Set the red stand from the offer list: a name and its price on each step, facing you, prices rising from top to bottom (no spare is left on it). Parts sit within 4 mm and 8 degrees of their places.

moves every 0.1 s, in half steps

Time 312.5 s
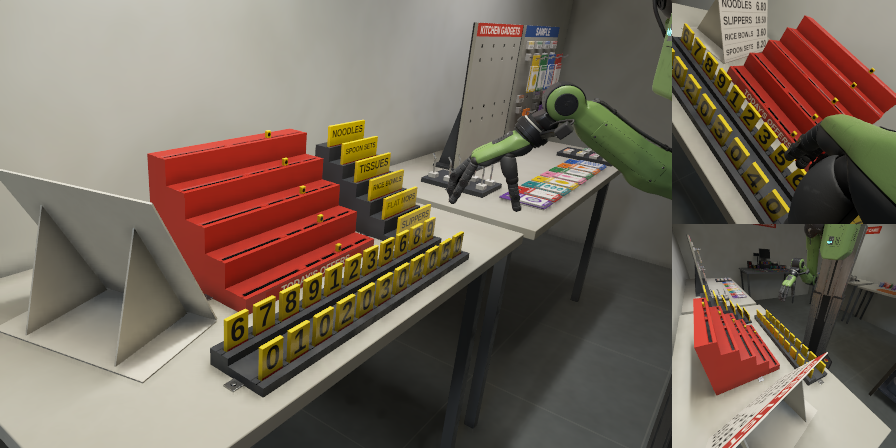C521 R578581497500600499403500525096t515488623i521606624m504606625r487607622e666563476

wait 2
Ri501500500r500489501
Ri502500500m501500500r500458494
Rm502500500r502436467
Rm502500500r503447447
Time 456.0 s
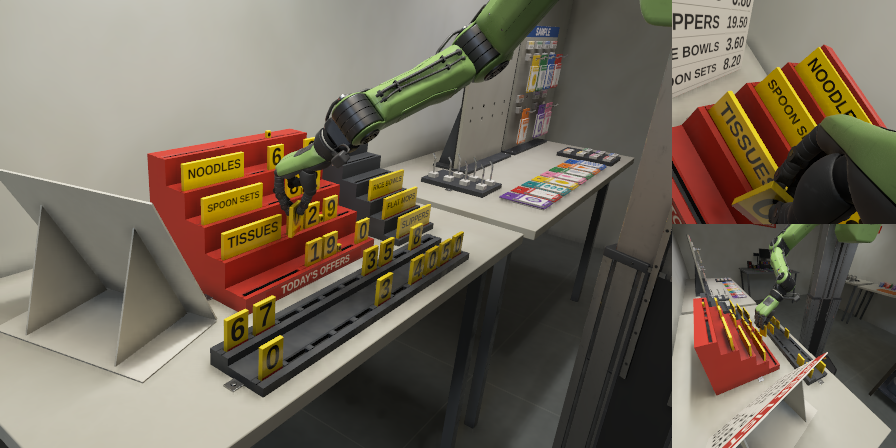C521 R490590501503597524406495533003t514538624i523556625m506556625r490544555e570515514

B509499422
B509499426
B508499431
B507499438
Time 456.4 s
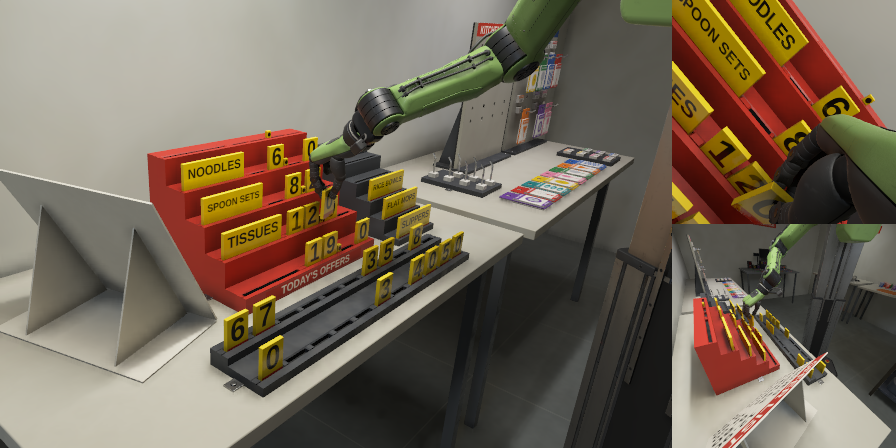C521 R506590527508597523415495552003t514538624i523556625m506556625r490544555e588515522

B506500446
B505500454
R499498498 B504500463
B503500472
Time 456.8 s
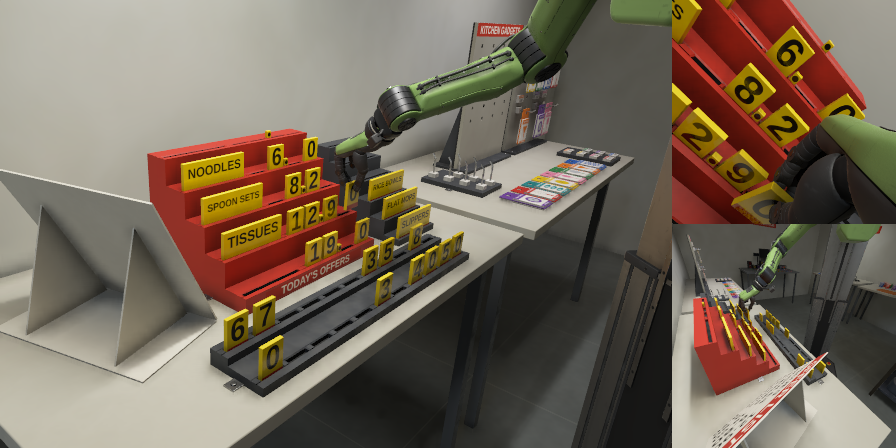C521 R519590540511597521422495562003t514538624i523556625m506556625r490544555e600515525

B502500482
R497500497
hold
hold
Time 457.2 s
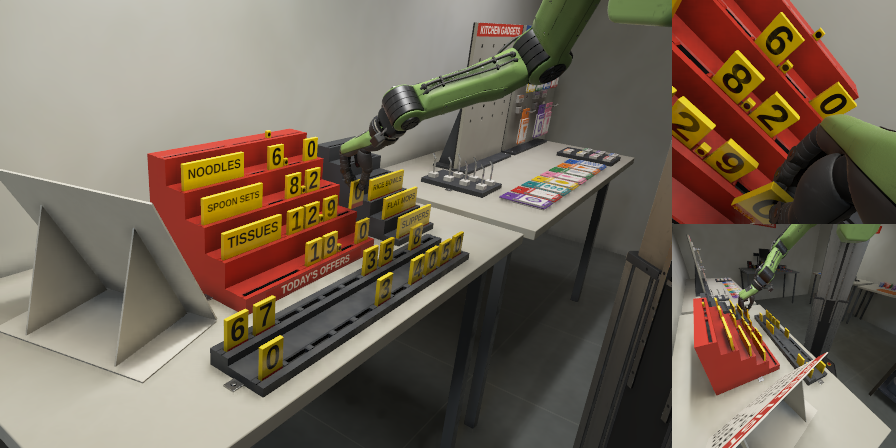C521 R521590542511597521423495564003t514538624i523556625m506556625r490544555e602515526

hold
hold
hold
R489506514
R478512528503500501500
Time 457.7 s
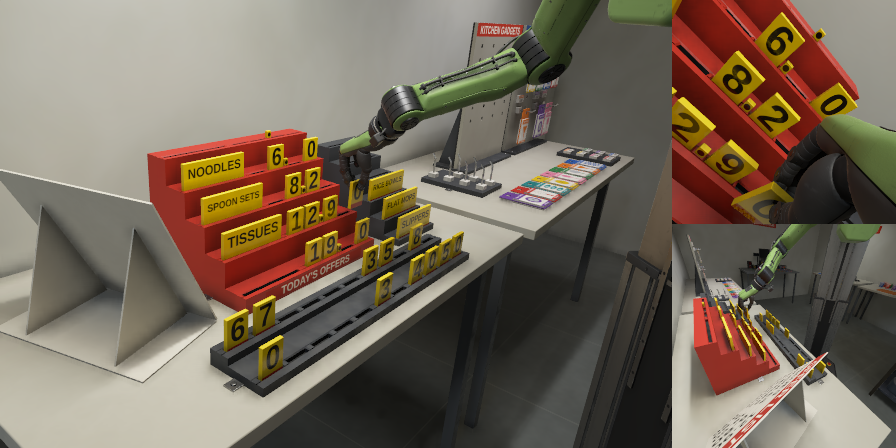C521 R520591543511597521423495564003t514538624i523556625m506556625r490544555e602516525

R472518531
R473522528
R483522517
R494518507498500501500
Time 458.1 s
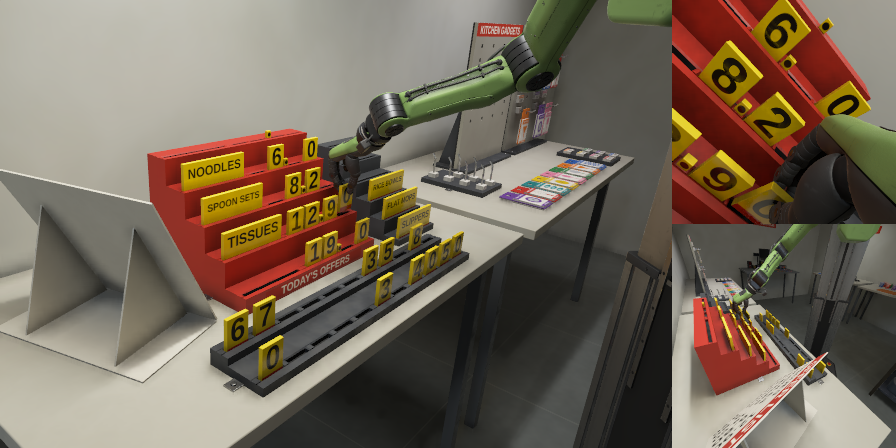C521 R514595548511597522423495564003t514538624i523556625m506556625r490544555e596519522

R501514502
R500514500499500498500
R498516501499500498500
R498520501
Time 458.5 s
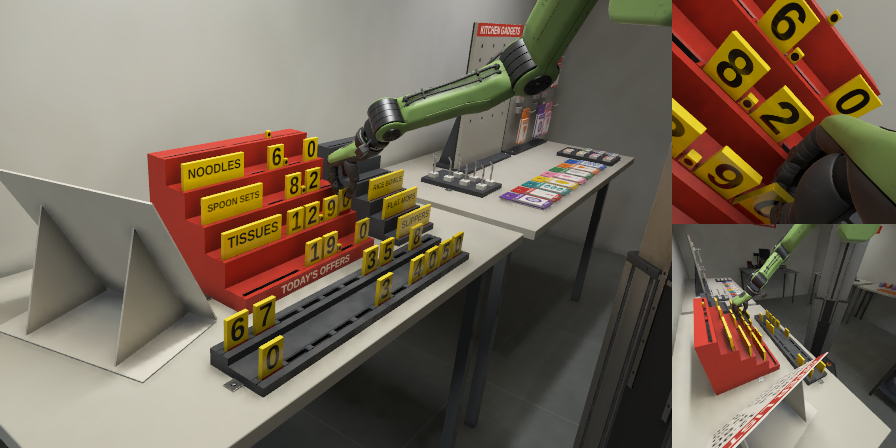C521 R514598548512597521423496564003t513538624i523556625m506556625r490544555e595521520

R501516502499500498500
R500504500t503513495i499494498m499493496
hold
hold
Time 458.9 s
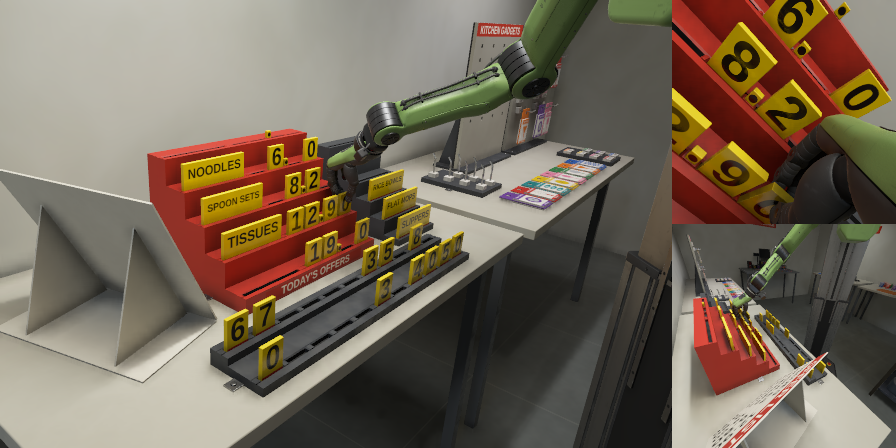C521 R514600549513597520423497564003t513538624i523556625m506556625r490544555e594522519

hold
hold
hold
R501500502
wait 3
Rt501506498i500497499m500496498
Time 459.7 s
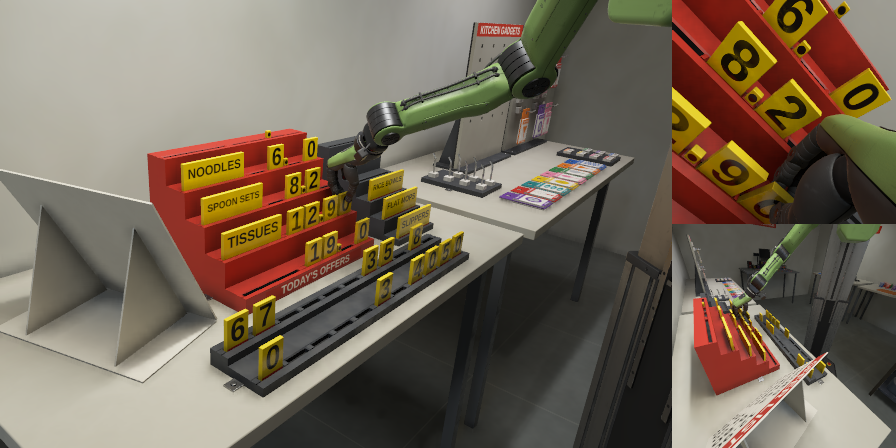C521 R514600549512597520423497564003t514538624i523556625m506556625r490544555e595522520

Rt501500500i500499500m500499500
Rt500499500i500502500m500502500
Rt500498500i500503500m500503500
Rt500497500i500504500m500504500
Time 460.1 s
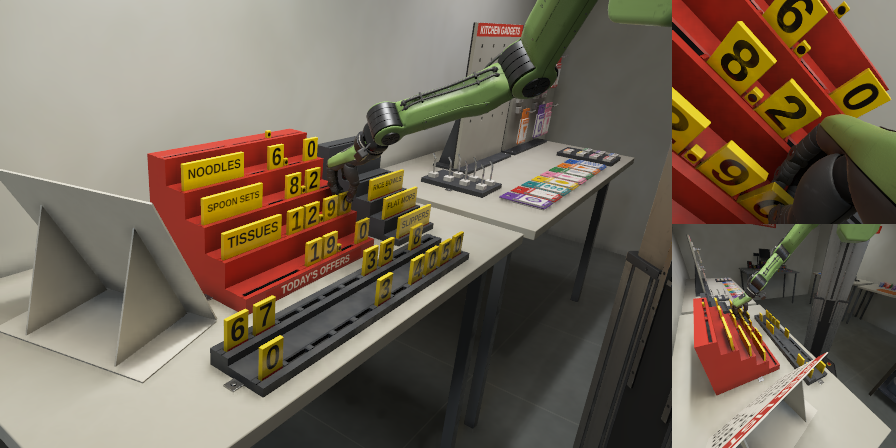C521 R514600549513597520423497564007t514536624i523558625m506558625r490544555e595522520

Rt500495500i500506500m500505500r500499503
Rt501495500r500497506
Rt501497500i500503500r500497507
Rr500498507
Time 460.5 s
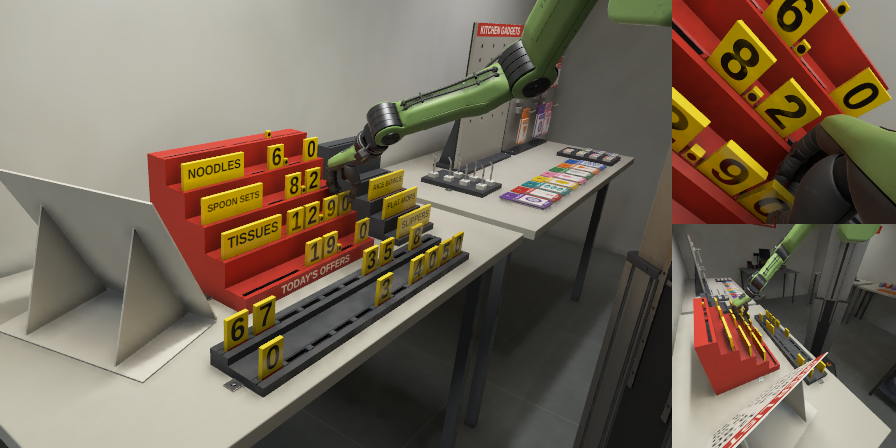C521 R515600549513597520423497564016t514531624i523563625m506562625r490542559e595522520

Rm501502501
Rr500500503
Rm501502501r500500502
R499488498501500502500
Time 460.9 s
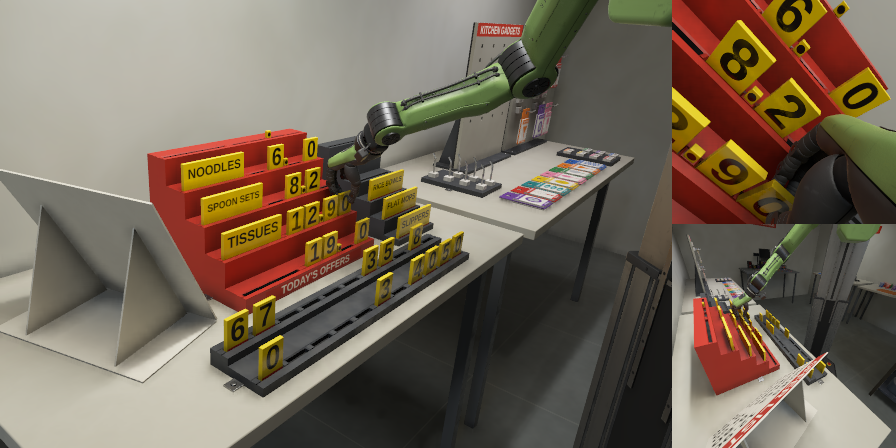C521 R515600549513597520423497564017t514531624i523563625m506562625r490540565e595522520

R499470498504500503500m500502500
R512462512504500505500
R531468532502498510500m500499500
R549478557499498516500m500499500
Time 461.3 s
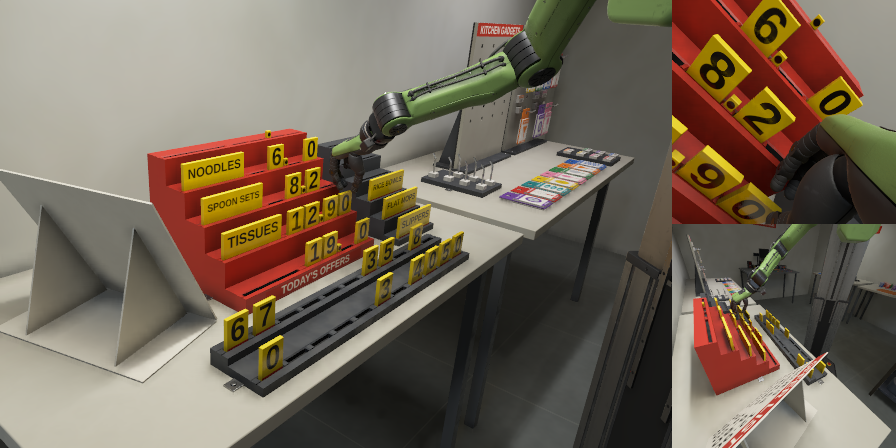C521 R517594552508597523423492564018t514530624i523563625m507564625r490540566e599515526

R560488580492496517500
R566492593487494515500
R567492596484496512500
R566490593480498509500
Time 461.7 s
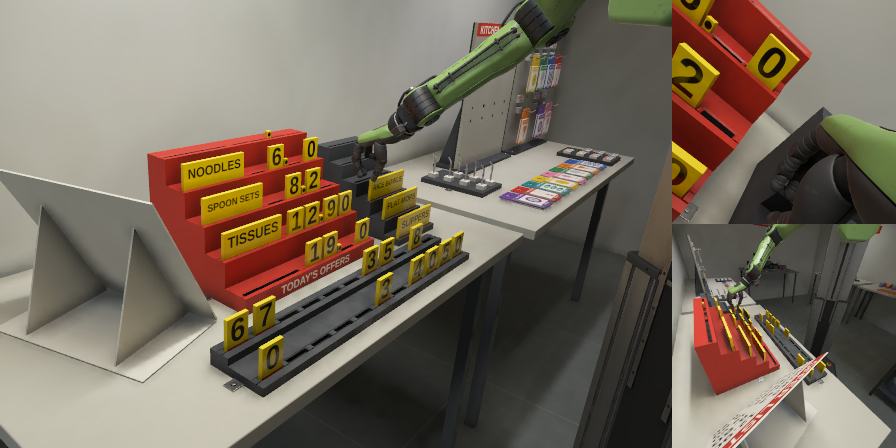C521 R530592570497599515422488562018t514530624i523563625m507563625r490540566e605497538

R564486589477500508500
R556484577478500506500
R545486558485502505500
R529492533490502502500
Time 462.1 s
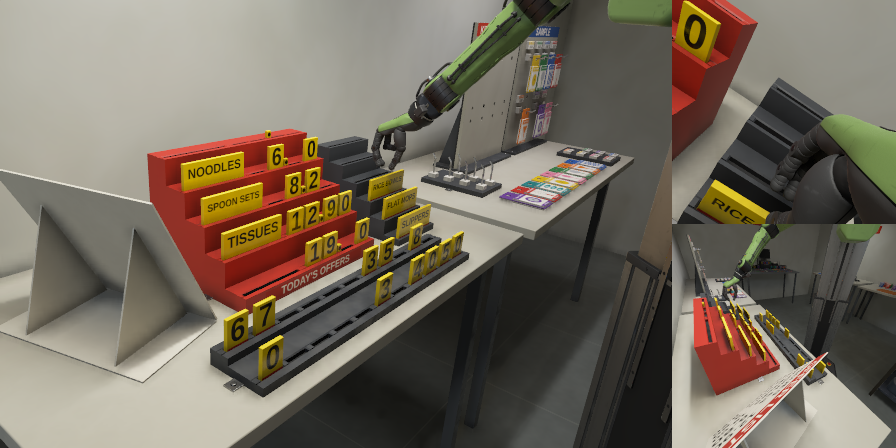C521 R541589586492600500423494563018t514530624i523563625m507563625r490540566e604488542

R513496514
hold
hold
hold
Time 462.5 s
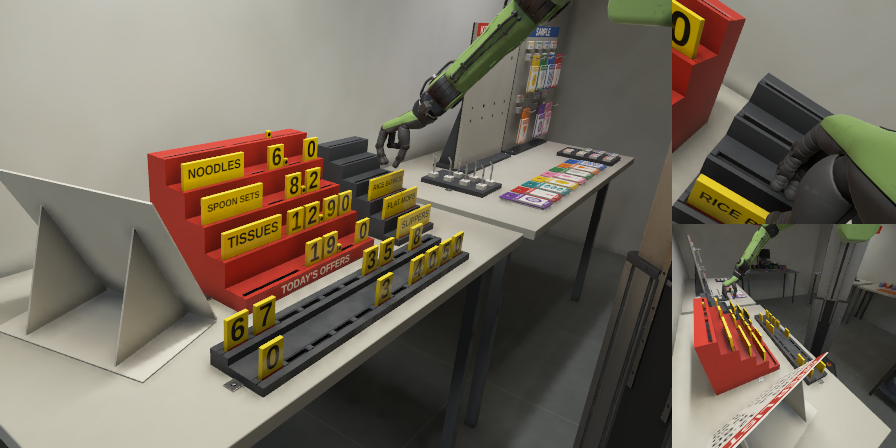C521 R543588588492600498423495564018t514530624i523563625m507563625r490540566e604488542

hold
R496508497501500502500
R496520495503500505500
R498532496505500506500
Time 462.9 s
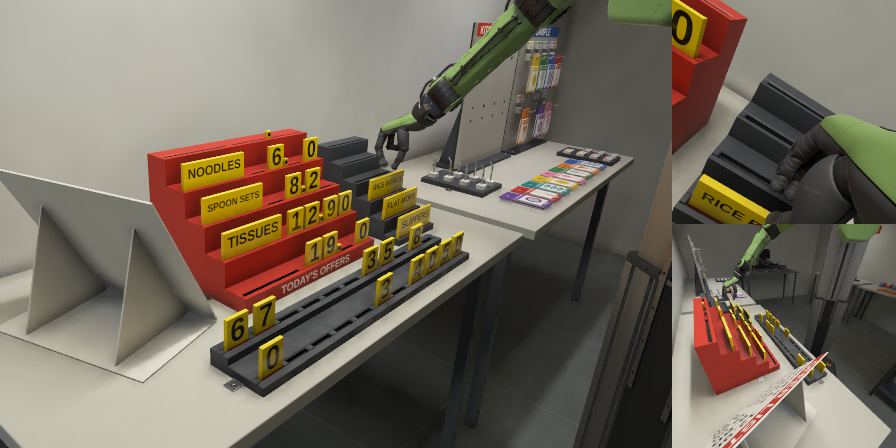C521 R543590587490599499423493564018t514530624i523563625m507563625r490540566e605491541

R499540498505500506500t501504500i500496500m500495500
R500540500505500506500i500495500
R499532498t500504500i500495500m500494500
R499518498503502501500t500504500i500494500m500494500
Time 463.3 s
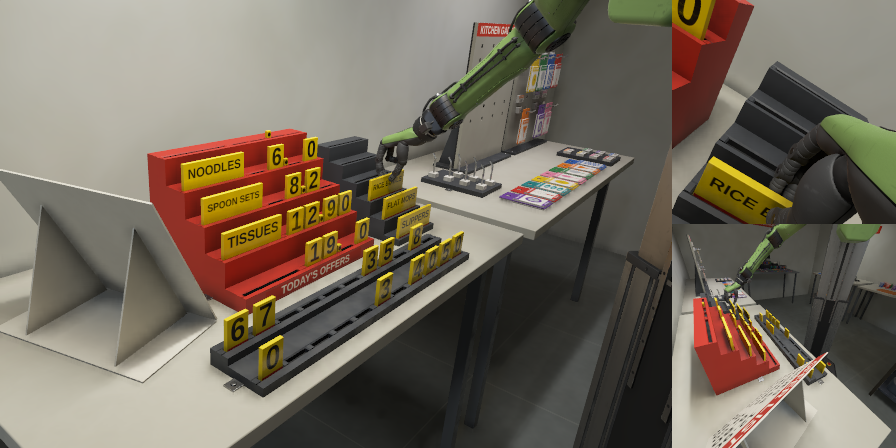C521 R542598587486599502424487563010t515534624i523559626m507559626r490540566e605502535

Rt500504500i500495500m500494500
R500500500500500500500t500504500i500494500m500494500
R501496502t500501500i500496500m500498499
R501482502497498499500t501507498i499497499m499497498r500500499
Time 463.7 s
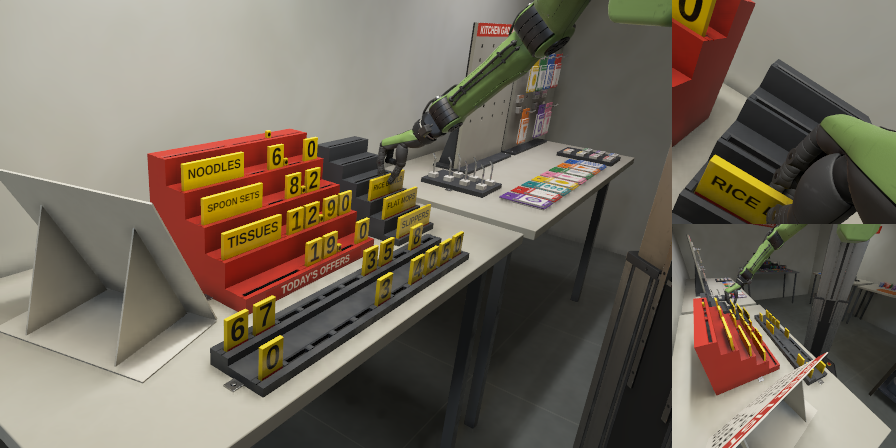C521 R542598587486599503424487564005t515535625i524555626m507555627r490540566e605503535

R497466499496498495500t501513495i499496497m499495496r500500497
R480456490497500495500t502517494i498495497m499493496
R458452476t502515495i499494497r500500497
R437450465502502499500i498492497m499492497r500500497
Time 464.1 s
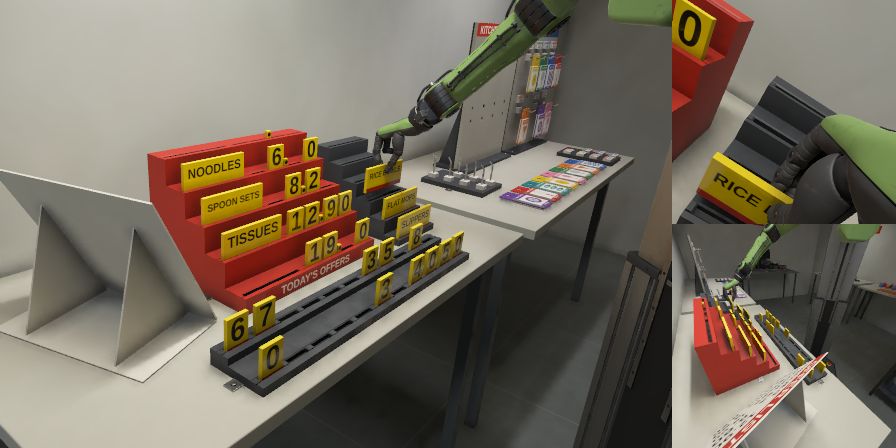C521 R538590585488599501424490564003t515537624i523555625m506555625r490540563e604493540

R425448458504502500500
R419448454506504504500r500500497
R418450452508504507500
R420452452510504511500t501515495r500501497
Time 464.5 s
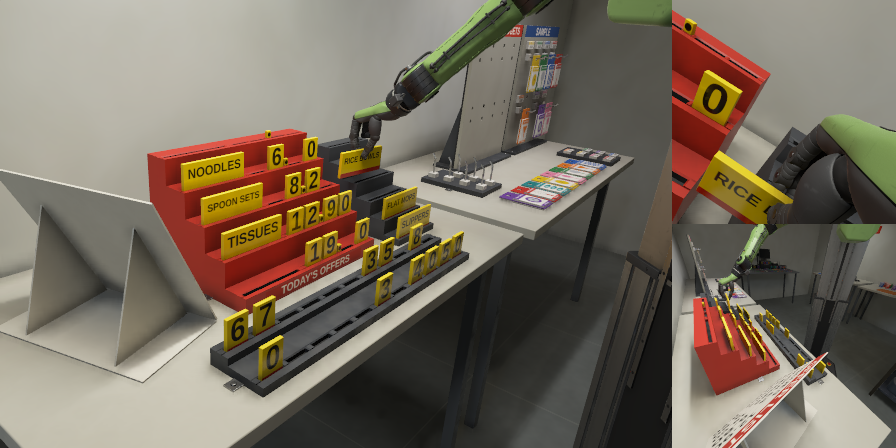C521 R522580576486599506426485565003t515536624i523555625m506554626r490540560e598484544

R421452449508504512500
R424452443507504514500
R426452437506502513500r500501498
R430456431508500512500
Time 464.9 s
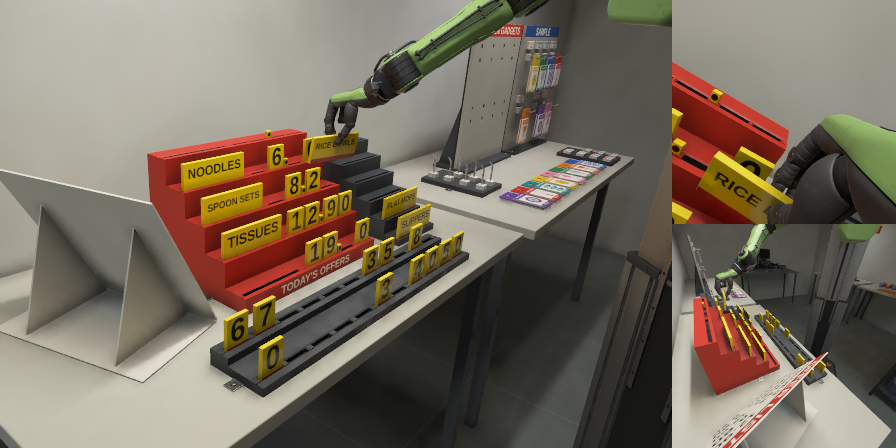C521 R505569564477597512429475566003t515536624i523555625m506554626r490542557e594486543

R433458428507498510500
R432458426506498508500
R430458427505498506500
R427460430503500505500
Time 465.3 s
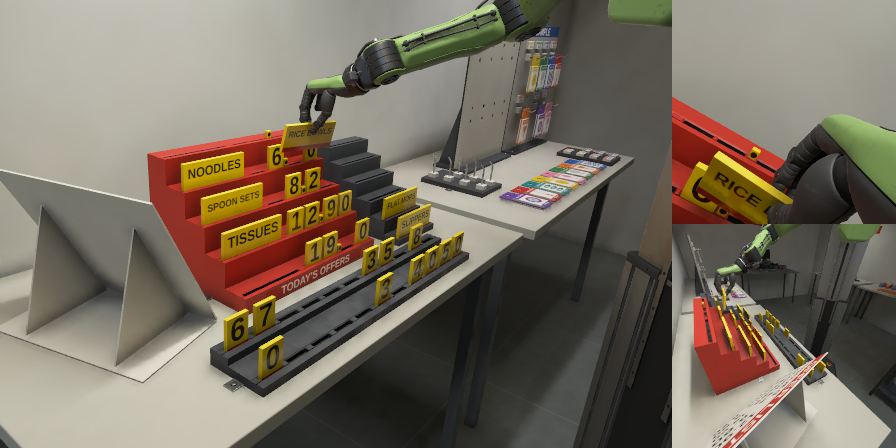C521 R491561549471594516430468564003t515536624i523555625m506554626r490542556e592500537

R421462435
R414472443
R406480451496500497500
R402488456493500494500
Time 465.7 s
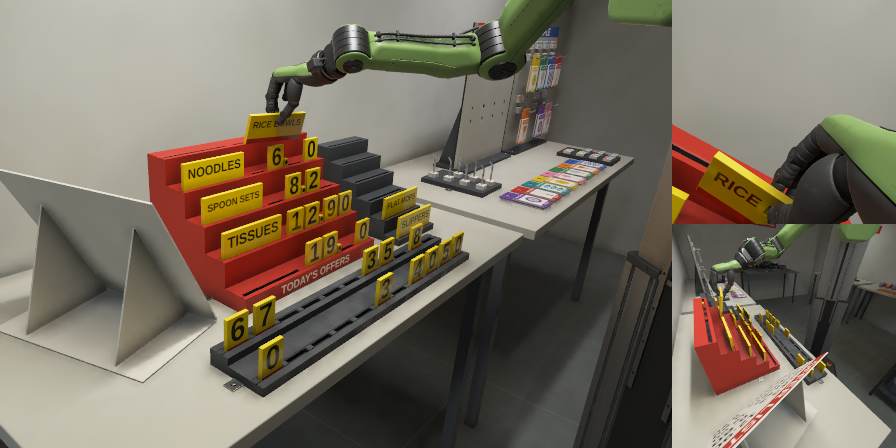C521 R476555538471594516431467564003t515536624i523555625m506554626r490542556e578516523

R401492458492498493500
R401494458490496489500
R401494458490496487500
R405494458488494488500
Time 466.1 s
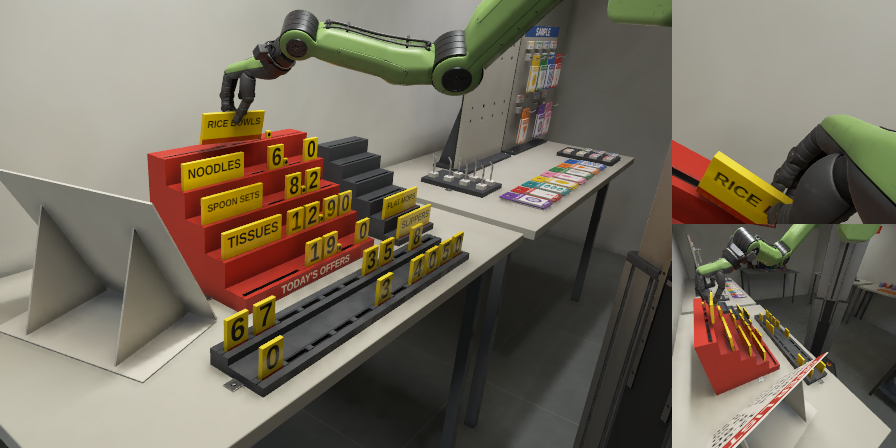C521 R452554527479597509427479565003t515536624i523555625m506554626r490542556e555520505

R413492461488494488500
R435492469491494491500
R457494478493496494500t500515495i499493498r500501500
R482498491496498497500
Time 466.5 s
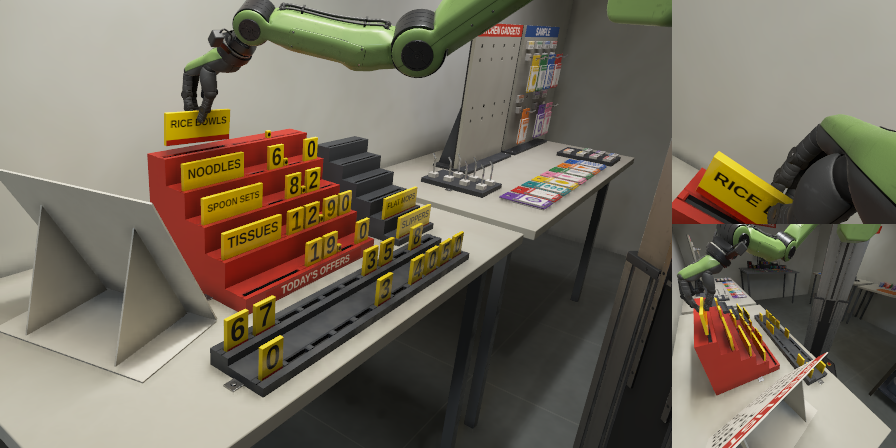C521 R438553520486599501424489564003t515536624i523555625m506554626r490542556e537512495

hold
R503500501
R500500500
hold
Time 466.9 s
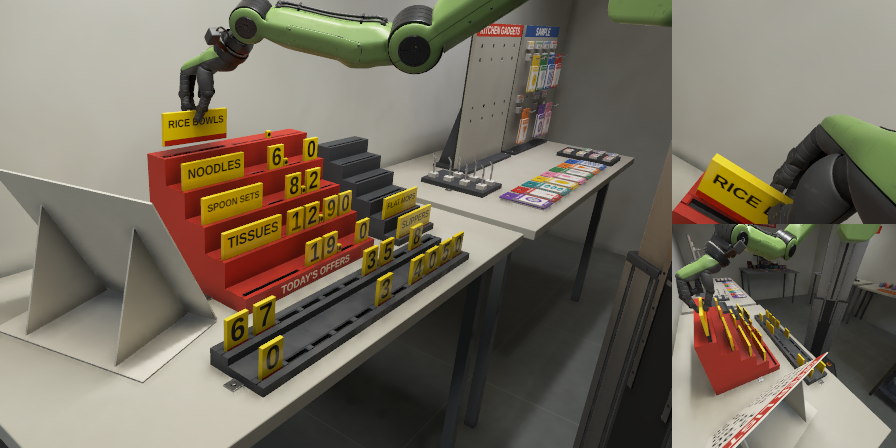C521 R437553520486599500423489563003t514536624i523554626m506554626r490543556e536511494

hold
R501508497501498502500
R500516496500498504500
R501518497
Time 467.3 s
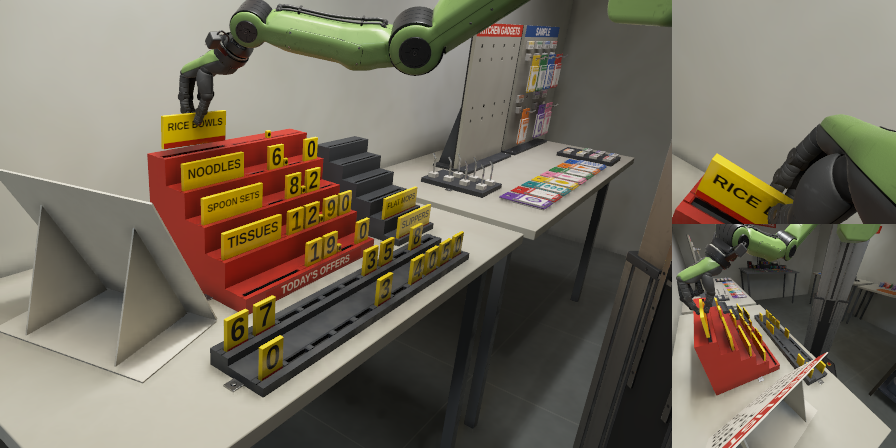C521 R437555519485599500423488563003t514536624i523554626m506554626r490543556e537512494

R499514498
R499510498
R500508500
R502508504
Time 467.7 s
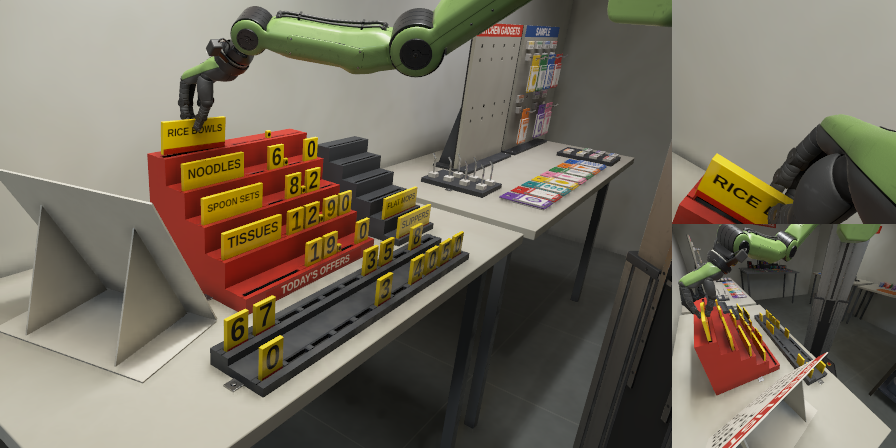C521 R437557519484599500423488563003t514536624i523554626m506554626r490543556e537512494

R504510505
R504508503
R500508500
R496510497499500498500
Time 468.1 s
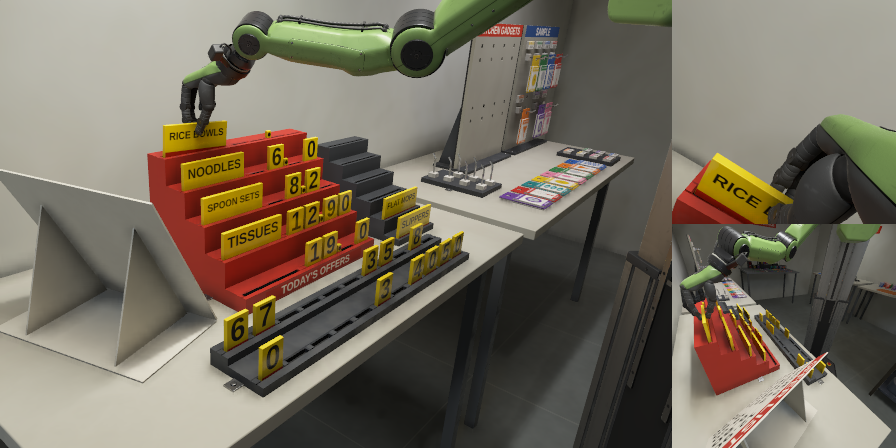C521 R437559520484599500423488563003t514536624i523554626m506554626r490543556e537512494

R496510495
R496504497499500498500
R499502498
hold
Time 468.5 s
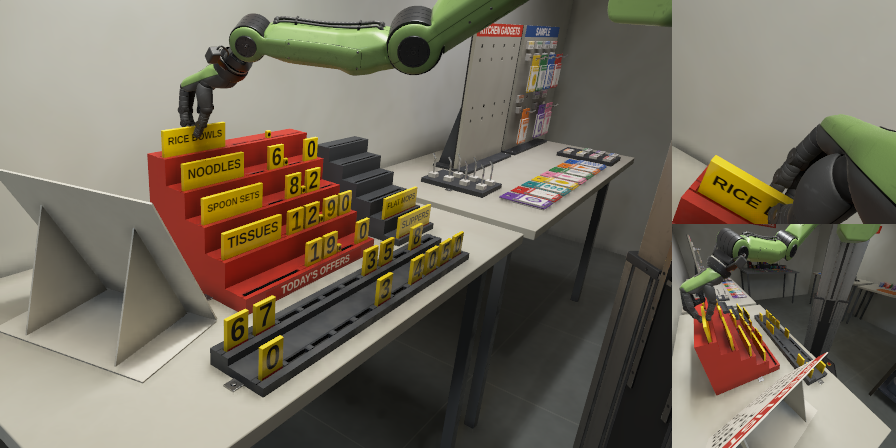C521 R437561520486599499423489563003t514536624i523554626m506554626r490543556e536511493

hold
Rt500508498i499496499m500496499
R500500500t499500500i500499500m500499500
Rt500499500i500502500m500502500
Rt500498500i500503500m500503500
Rt500497500i500504500m500504500
Rt500494500i500508500m500508500r500499502
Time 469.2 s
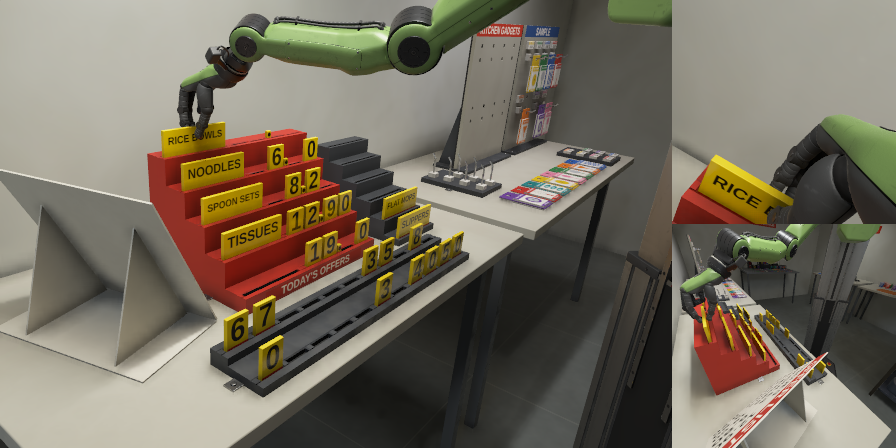C521 R437561520486599499423489563009t514533625i523557626m506557626r490543556e536511493

Rt501496499m500507499r500499505
Ri500504499m500504499r500499505
Rt501500500r500499505
Rr500499505
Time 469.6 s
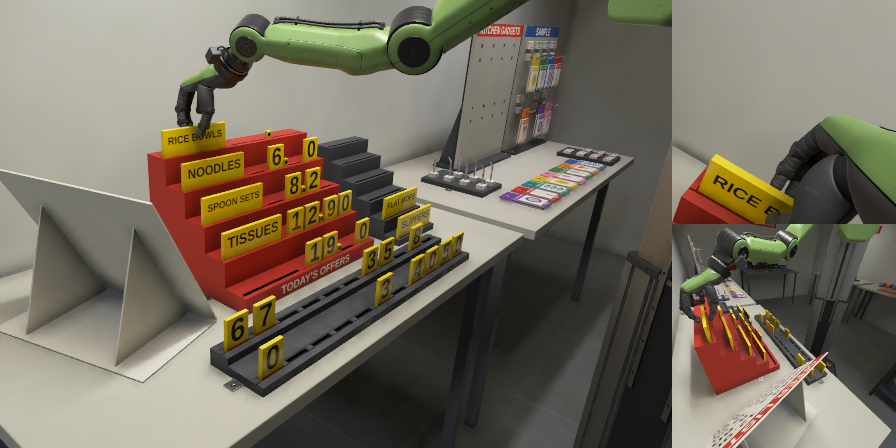C521 R437561520486599499423489563019t515530624i523563625m506563625r490542561e536511493

Rr500499504
R499498498r500499503
R499486498
R499468498
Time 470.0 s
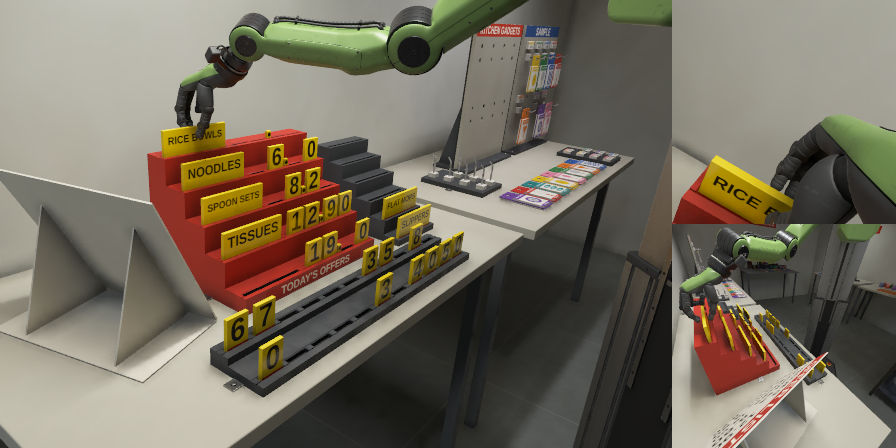C521 R436560519486599499423489563018t515530624i523563625m506563625r490540566e536511493

R513460499504500500500
R533464495508500498500
R556486492509498496500
R575514489510496493500
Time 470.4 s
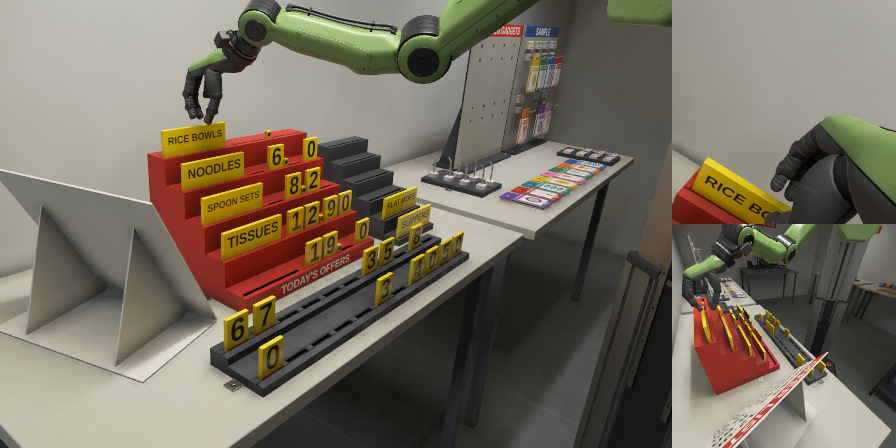C521 R443553519487599504422487562018t515530624i523563625m506563625r490540566e542516496

R585542489507496492500
R586560490507496492500
R585568493506494493500
R585572493504494494500
